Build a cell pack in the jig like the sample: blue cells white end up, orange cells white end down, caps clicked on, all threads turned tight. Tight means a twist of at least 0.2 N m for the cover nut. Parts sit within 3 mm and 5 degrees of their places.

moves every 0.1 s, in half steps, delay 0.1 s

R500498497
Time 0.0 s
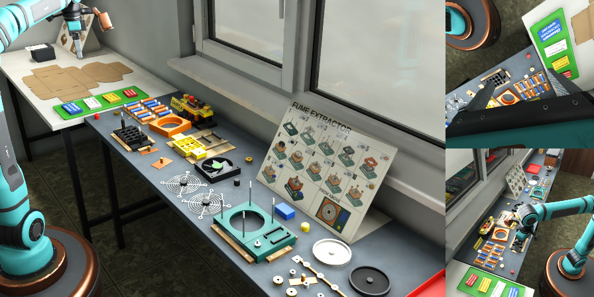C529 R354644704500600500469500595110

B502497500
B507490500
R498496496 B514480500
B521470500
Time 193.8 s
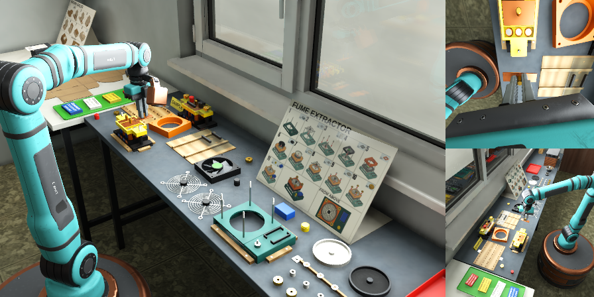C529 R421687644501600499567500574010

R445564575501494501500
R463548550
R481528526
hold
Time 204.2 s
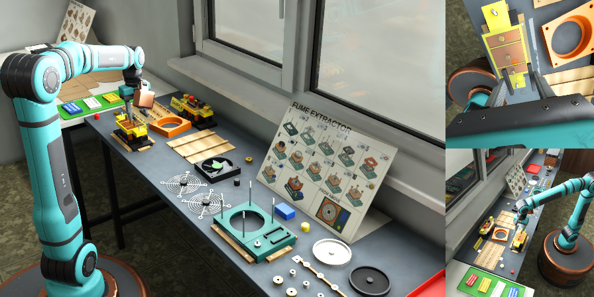C529 R412695661501600500583499556055

R457512529
R479506514
hold
hold
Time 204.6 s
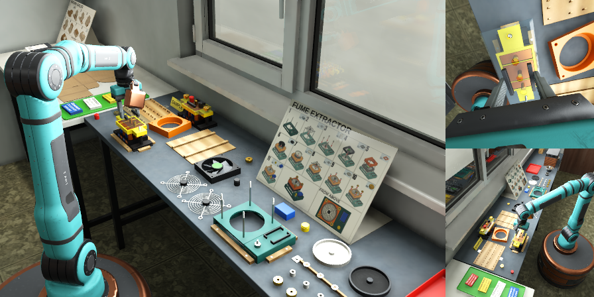C529 R405697666500600500582500557055

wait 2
R499498499
R499502499
R499506499
R500508500
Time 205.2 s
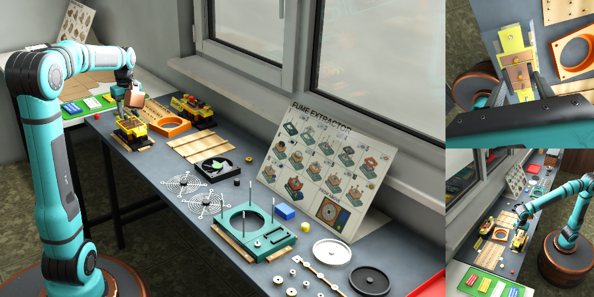C529 R404697667500600500582500557055

R499510499
R500510497
R500510497
R500510497
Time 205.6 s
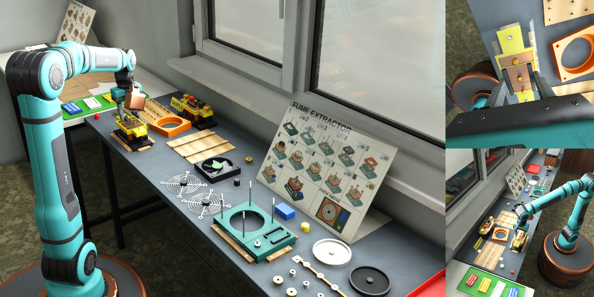C529 R404700667500600500582500557055

R499510499
R499512499
R499510499
R499510499
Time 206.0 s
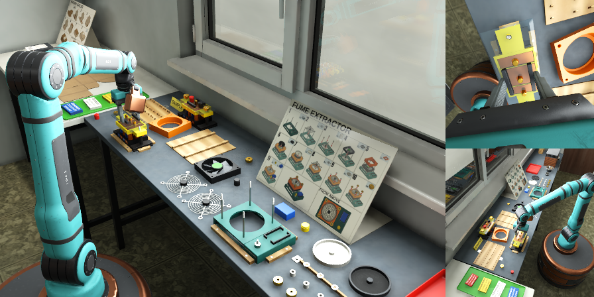C529 R404702667500600500583500556055

R499508499
R499510499
R499508499
R500506497
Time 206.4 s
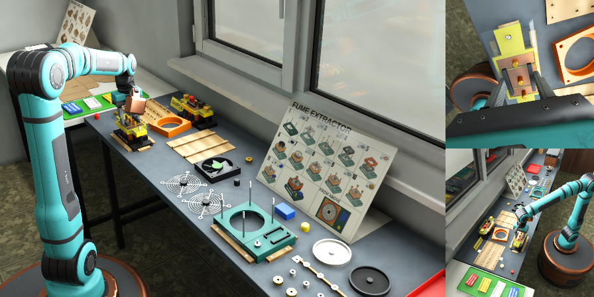C529 R404704667500600500583500556055

hold
hold
R499496499
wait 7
R499496499500500500510
R499498499500500500506
hold
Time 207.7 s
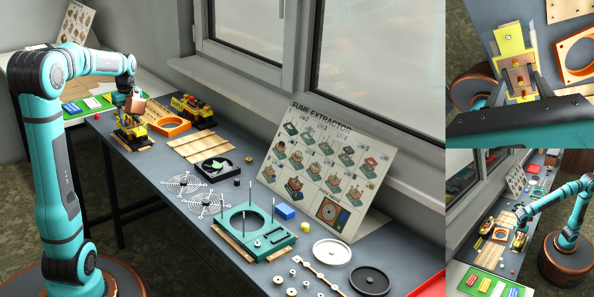C529 R404704667500600500583500556056

R500498497
hold
R499494499
R496488502
R485478513500494500500
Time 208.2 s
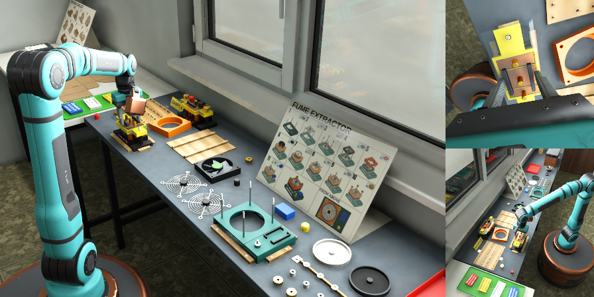C529 R404704667500600500583500556061

R469466531500488500500
R446462556500480500500
R423466581500472500500
R404482602500464500500
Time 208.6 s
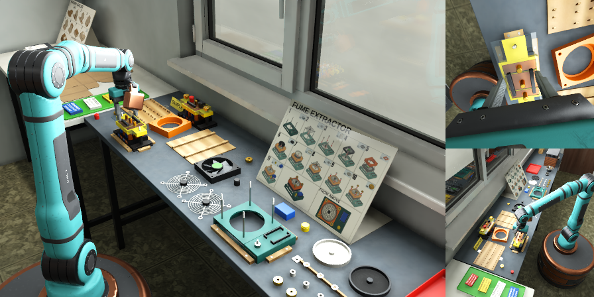C529 R400699671500600500579500561061

R392500612501458501500
R388520617501456501500
R388534617501456501500
R389544615501458501500
